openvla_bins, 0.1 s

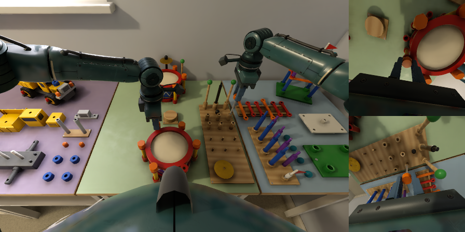R 249 -81 612, 0 68 73, 8 -73 68, 24. L -65 26 560, 0 67 74, 8 74 -67, 24. Base. Head 0 48. Camera 547, 0 -67 -74

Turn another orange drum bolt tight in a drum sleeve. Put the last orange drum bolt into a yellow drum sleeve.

127 118 114 128 126 125 37 128 128 128 128 128 128 34 128 128 128 128 128
